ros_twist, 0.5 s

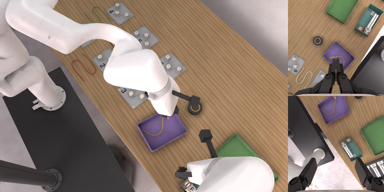R 342 -288 1093, -5 19 -98, 87 -48 -14, 89. L 412 -85 1036, 25 -32 -91, -80 -60 0, 1. Camera 170 -252 1808, 22 31 -92, 83 -55 2

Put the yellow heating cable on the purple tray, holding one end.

right_twist: {linear: {x: 0.000, y: 0.000, z: 0.000}, angular: {x: 0.00, y: 0.00, z: 0.00}}
right_gripper: {position: 0.089}
left_twist: {linear: {x: -0.007, y: 0.008, z: -0.166}, angular: {x: 0.02, y: 0.01, z: -0.09}}
left_gripper: {position: 0.000}
